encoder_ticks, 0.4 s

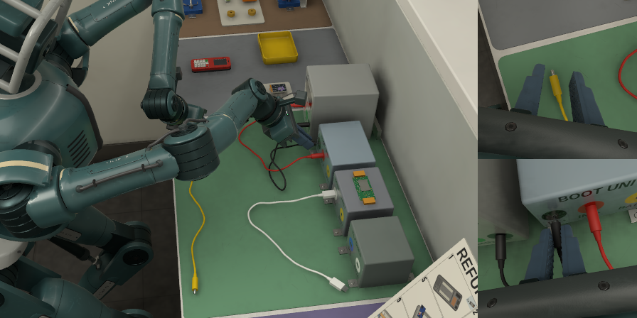R joints 103 -2 -116 70 -112 59 85, 627 55 852, 67 1 -74, 1 -100 -1, 10. L joints 116 17 -118 126 -93 100 164, 367 162 859, 34 58 -74, 87 -49 1, 29. Torso joints 259. Base. Camera 350 -970 1849, 8 70 -71, 99 -12 -1
3224,2025,734,2846,773,2721,3013,10,3371,2241,708,3485,993,3191,3912,29,259,0,0,2048

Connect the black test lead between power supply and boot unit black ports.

3215,2021,730,2807,763,2704,2991,0,3370,2241,708,3484,993,3191,3911,29,259,0,0,2048
